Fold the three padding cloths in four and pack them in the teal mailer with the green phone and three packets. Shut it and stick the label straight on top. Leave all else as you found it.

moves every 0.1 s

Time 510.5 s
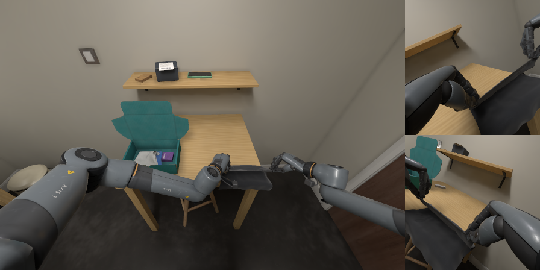C542 R583651354457588520469466589000t516540624i524549624m506552627r487548621e625575249 L529651353531591527479535409000t513459624i524451625m506449625r487453621e427580302 E500542

R501510490 L499511490501500499500
R501510491501500500500 L499511491502500499500e500508497
R501510492502500500500 L498511492502500500500e502506498
R501511492 L498511493502500500500
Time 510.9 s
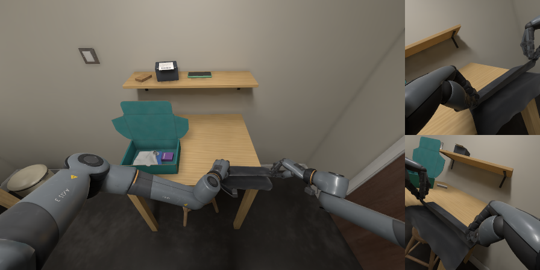C542 R583655350456587522470463588000t516540624i524549624m506552627r487548621e624579245 L528655349532590529479537410000t513459624i524451625m506449625r487453621e427583300 E500542

R501510493502500501500 L498511493
R501509493 L498511494502500500500
R501508494502500500500 L499509495
R501508495502500500500 L498509495502500500500
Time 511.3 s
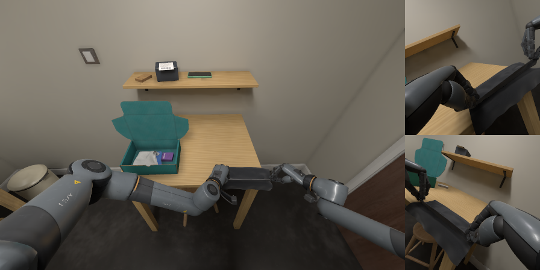C542 R583660347455586524470461587000t516540624i524549624m506552627r487548621e623583242 L528659346532589532479539410000t513459624i524451625m506449625r487453621e428587298 E500542

R501508496502500500500 L498508496
R501508496 L498508497501500500500
R501506497501500500500 L498507498501500499500
R501504498502500501500 L498506498502500499500
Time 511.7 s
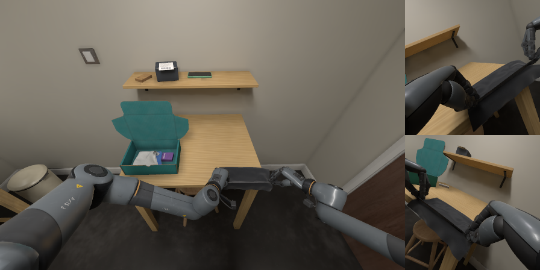C542 R583663345455586525470459586000t516540624i524549624m506552627r487548621e622586240 L528663345533588533480541411000t513459624i524451625m506449625r487453621e428590297 E500542

R501502499 L498504499501500500500
hold
L499500500
hold
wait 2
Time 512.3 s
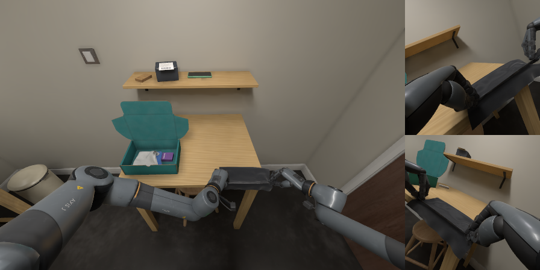C542 R583664345454585527470457586000t516540624i524549624m506552627r487548621e622587240 L528663344533588534480542412000t513459624i524451625m506449625r487453621e428591297 E500542

R501500497 L499501497
R500500494 L498501495e499498501
R500500492 L498501494
R500500493i499483492 L498501494t507470486i499518492m500510495r500499500
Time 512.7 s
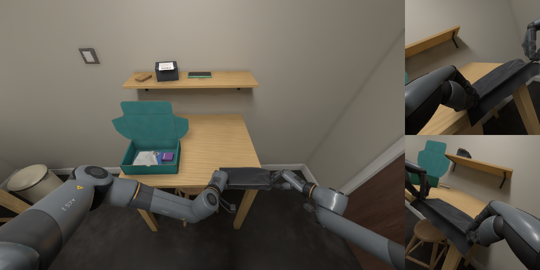C542 R582664343454585526471458586000t516540624i524549624m506552627r487548621e622587238 L528664342533588534480542412000t513459624i524451625m506449625r487453620e428590297 E500542

R501500496t504521491i500494498m500495496r500505500 L498501496t506480492i499509496m500503497r499494501
Rt502499498i501507501m500508498r499512500 Lt504501498i501493500m500491499r499486501
Rt501486499i502517500m500516498r498520500 Lt503516500i502483501m500485500r499484501
Rt501482500i502520500 Lt503520500i502482499m500487499r498483500
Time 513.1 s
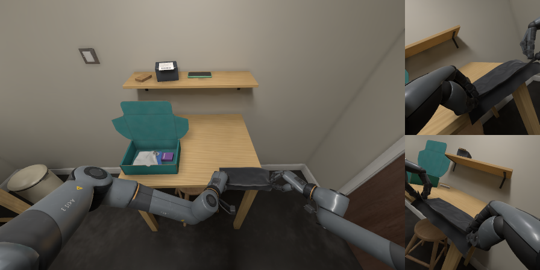C542 R583664342455585527471458586009t517534623i524558626m506562624r486563621e622587237 L527664342533588534480542412010t516465623i525440625m506438625r486438621e427591296 E500542

Rt501484500i502517498m500512500r499510500 Lt501518500i501485499m500489500
Rt500493500i501509499m500505500r500504500 Lt500507500i501493500
Ri500502500 Lt500501500i500498500
Li500501500
Rt500501500 Li500501500
hold
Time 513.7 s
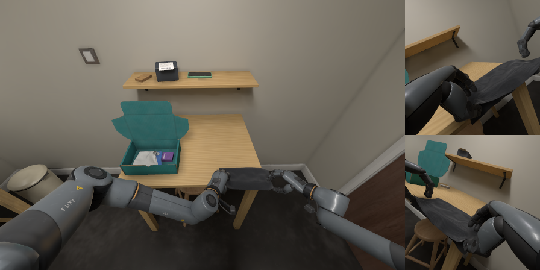C542 R582664342455585527470457586029t517524623i526570625m506570624r485569621e622587237 L527664342533588534480542412030t517476623i526430625m506430625r485430621e427590296 E500542

hold
R500500499 L500500499
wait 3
R500499499t500499500i500501500m500501500r500501500 L500500499t500501500i500499500m500499500r500499500
R500499495 L500500496
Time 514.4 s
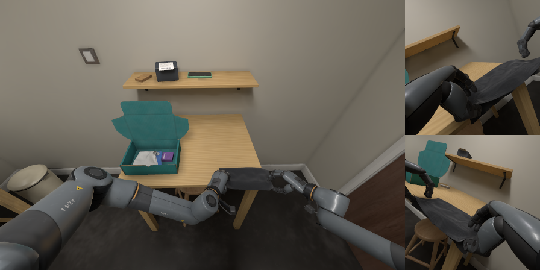C542 R583664342454585527470457586030t517524623i526570625m506570624r485570621e622587237 L527664341533588534480542412030t517476623i526430625m506430625r485430621e427591296 E500542

R500500492 L499499492
R500500491 L499499490
R501500490 L499500490
R501499490 L499500490
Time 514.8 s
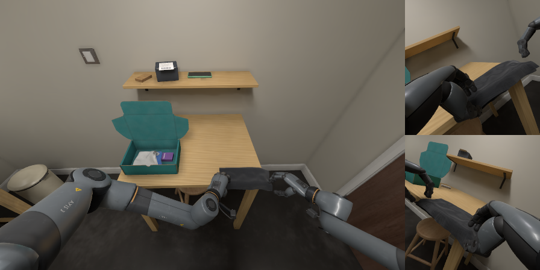C542 R583664338455585527470458586031t517523623i526571625m506571624r485570621e622586233 L527664337533588534480542412032t517477623i526429625m506429625r485429621e426592295 E500542

R500499490 L499500491
R500500490 L500500491e500499500
R501498491 L499498490e499498501
R502491493 L497490492e494495502
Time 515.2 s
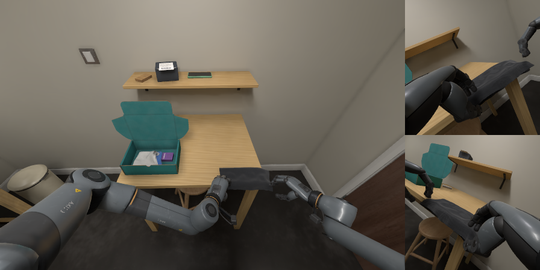C542 R583664334455585527471457586031t517523623i526571625m506571624r485570621e623585230 L527664334533588534480542412032t517477623i526429625m506429625r485429621e426592295 E500542

R503482495 L494482495e490491502
R504477496 L494477495e489488503
R504477496 L493477495
R503477496 L493477495
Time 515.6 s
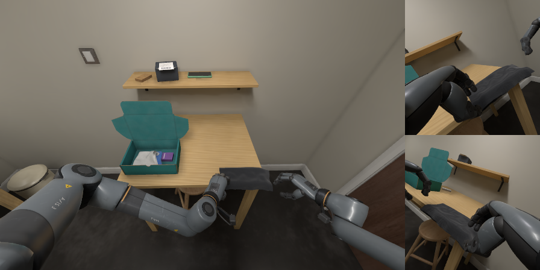C542 R585654332455585527470458586031t517523623i526571625m506571624r485570621e625577227 L524654331533588534480542412032t517477623i526429625m506429625r485429621e421587296 E500542

R503479496 L494479496
R502487498 L496487498
hold
R500500500
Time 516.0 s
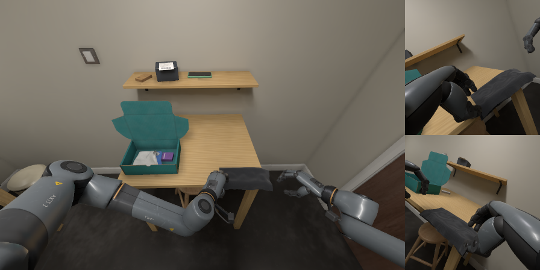C542 R586648331455585526470458586031t517523623i526571625m506571624r485570621e627572225 L522648330533588534480542412032t517477623i526429625m506429625r485429621e418584296 E500542

hold
hold
L500500499
L500500499
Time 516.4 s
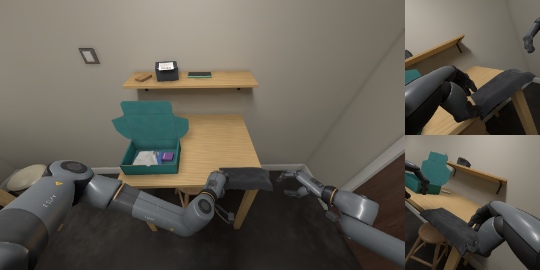C542 R586649331454585526470458586031t517523623i526571625m506571624r485570621e627572225 L522649330533588534480542412032t517477623i526429625m506429625r485429621e418584296 E500542

hold
hold
L500500499e498505496
Le492520485
Le489531475
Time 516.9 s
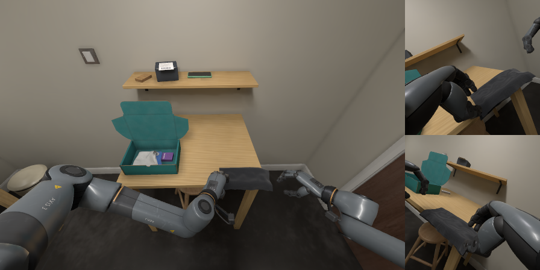C542 R586649331454585526470458586031t517523623i526571625m506571624r485570621e626573225 L523649329533588534480542412032t517477623i526429625m506429625r485429621e416588293 E500542

L499501500e490534470
Le493533469
Le496533467
Le499532465
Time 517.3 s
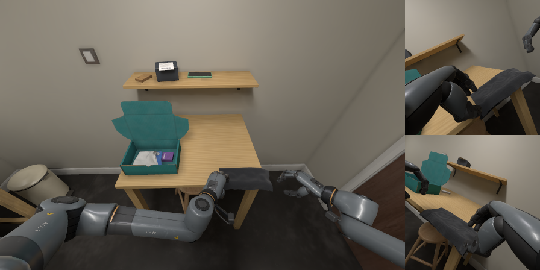C542 R586649331454585526470457586031t517523623i526571625m506571624r485570621e627573225 L523649330533588534479542411032t517477623i526429625m506429625r485429621e413603280 E500542

L499500500e502531464
L499501499e506529463
Le510527461
L500500499500500500500e513525460
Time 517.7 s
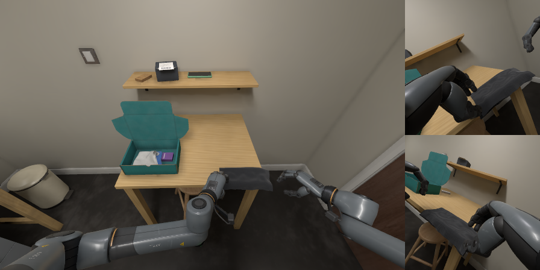C542 R586649331454585526470458586031t517523623i526571625m506571624r485570621e627573225 L523649330533588534480542412032t517477623i526429625m506429625r485429621e416615264 E500542

Le516523460
L500501500e519521460
L500501500e523518460
Le526515461
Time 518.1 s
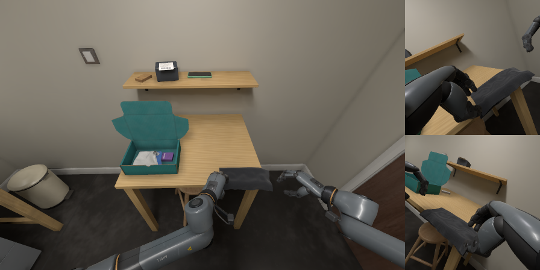C542 R586649331454585526470458586031t517523623i526571625m506571624r485570621e627573225 L523649330533588534479542412032t517477623i526429625m506429625r485429621e424625247 E500542

L500500499e528512461
L500500499e528509465
Re502494503 Le519505479
Re503488507 L500500500
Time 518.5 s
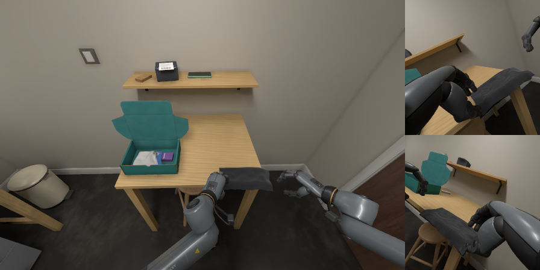C542 R585649331454585527471457586031t517523623i526571625m506571624r485570621e627572226 L522649330533588534480542412032t517477623i526429625m506429625r485429621e434628233 E500542

R499500501e504484511 L499500501500500500500
Re503485510
Re503483512 L500500500
Re502484511
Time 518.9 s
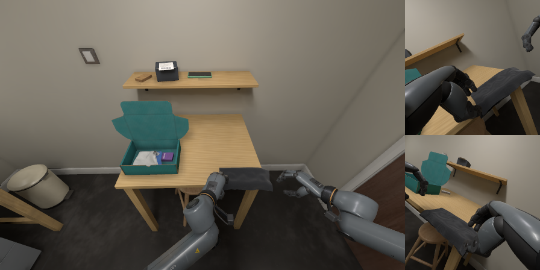C542 R585649331454585527471457586031t517523623i526571625m506571624r485570621e628565230 L522649330533588534480542412032t517477623i526429625m506429625r485429621e435628233 E500542

Re501486511
R499499500e501484513 Le501500499
R499500500e501486514
Re501487513
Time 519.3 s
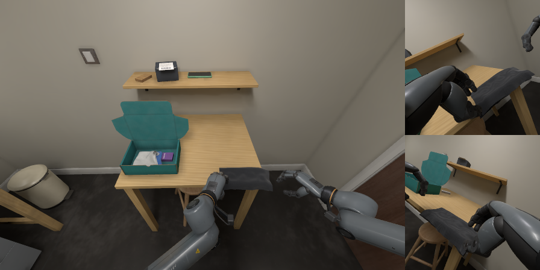C542 R586649331454585527471457586031t517523623i526571625m506571624r485570621e629559236 L522649330533588534480542412032t517477623i526429625m506429625r485429621e435628233 E500542

R500498501t500497500i500503500m500503500r500504500e500487511 L499497500
R501497501501498500500e500493507 L497494500500501501500
R502494501502496501500 L496489500500501502500
R503492502503494501500 L494486500499502502500
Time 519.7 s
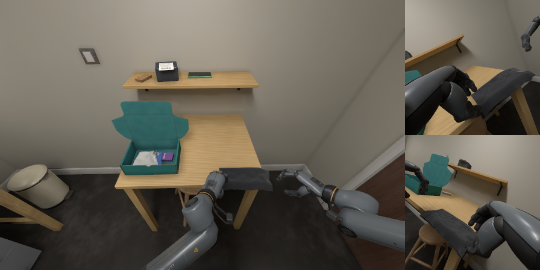C542 R586648331453584527469456584036t517521623i526573625m506573624r485574621e629556239 L522646330532588534478542412032t517477623i526429625m506429625r485429621e434628234 E500542

R503491503503493502500 L492484500499502502500
R503490503504493502500 L490482501499502502500
R502490504504492502500 L489480501499502502500
R503489504504491503500 L487479501499502503500
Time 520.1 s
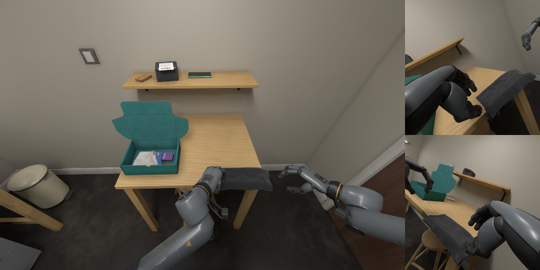C542 R587643333448582526461450578037t517520623i526574625m506573624r485574621e628556241 L517639330531590532474540412032t517477623i526429625m506429625r485429621e429627237 E500542

R503488504505491503500 L486477502499503503500
R504488505506491503500 L484476502499503503500
R504489506506490503500 L482475502499503503500
R503488506505489503500 L480473503499503503500
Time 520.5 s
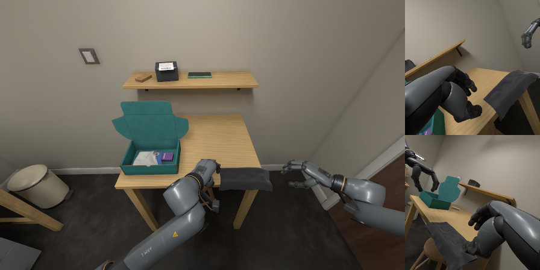C542 R589638335441577525453442567037t517520623i526574625m506573624r485574621e628559244 L510629330528592529469537413032t517477623i526429625m506429625r485429621e423625242 E500542

R502488507505489503500 L479473503498503504500e482492517
R502489507506489503500 L478473503498503504500e482491518
R502489507506489503500 L476472503499503503500
R501489507506489503500 L474471503499503503500
